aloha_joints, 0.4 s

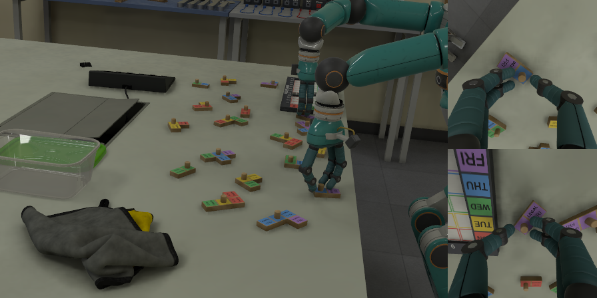R joints 120 34 -83 79 94 -84 -24, 546 19 28, -1 0 -100, -8 100 0, 22, tips 0 -20 145, 12 19 147, -12 19 146. L joints 121 96 -111 75 -69 71 42, 514 553 27, -1 0 -100, 73 68 -1, 23, tips 0 21 145, 12 -19 147, -12 -19 146. Torso joints 332. Base. Camera 615 1740 539, 9 -93 -36, -99 -12 7
[2.104, 1.678, -1.930, 1.316, -1.205, 1.245, 0.735, 0.18, 0.000, 0.021, 0.145, 0.012, -0.019, 0.147, -0.012, -0.019, 0.146, 2.096, 0.598, -1.442, 1.374, 1.647, -1.460, -0.425, 0.18, 0.000, -0.020, 0.145, 0.012, 0.019, 0.147, -0.012, 0.019, 0.146, 0.332, 0.000, 0.000, 0.000]

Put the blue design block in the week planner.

[2.106, 1.691, -1.927, 1.328, -1.208, 1.235, 0.726, 0.14, 0.000, 0.017, 0.145, 0.012, -0.015, 0.147, -0.012, -0.016, 0.146, 2.098, 0.599, -1.441, 1.376, 1.647, -1.461, -0.424, 0.14, 0.000, -0.017, 0.145, 0.012, 0.016, 0.147, -0.012, 0.016, 0.146, 0.332, 0.000, 0.000, 0.000]
